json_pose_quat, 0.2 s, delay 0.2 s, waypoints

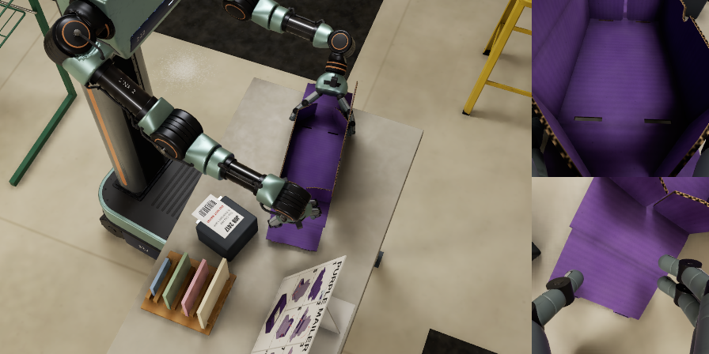R 632 -176 68, -13 29 -95, 65 75 14, 72, tips 0 -45 145, 12 44 147, -12 45 147. L 542 128 43, 23 -84 -49, -95 -30 8, 126, tips 0 86 138, 12 -85 139, -12 -77 145. Base. Camera 1075 -945 1767, -29 42 -86, 85 52 -3
{"right": {"position": [0.632, -0.176, 0.068], "rotation": [0.112, -0.337, -0.928, -0.118], "gripper": 0.072, "thumb": [0.000, -0.045, 0.145], "index": [0.012, 0.044, 0.147], "middle": [-0.012, 0.045, 0.147]}, "left": {"position": [0.542, 0.128, 0.043], "rotation": [0.325, 0.711, -0.492, 0.383], "gripper": 0.126, "thumb": [0.000, 0.086, 0.138], "index": [0.012, -0.085, 0.139], "middle": [-0.012, -0.077, 0.145]}, "base": [0.000, 0.000, 0.000]}

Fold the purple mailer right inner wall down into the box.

{"right": {"position": [0.626, -0.216, 0.076], "rotation": [0.050, 0.009, -0.972, -0.230], "middle": [-0.012, 0.044, 0.147]}, "left": {"position": [0.548, 0.130, 0.051], "rotation": [0.366, 0.726, -0.464, 0.350], "thumb": [0.000, 0.075, 0.145], "index": [0.012, -0.084, 0.139], "middle": [-0.012, -0.059, 0.151]}}
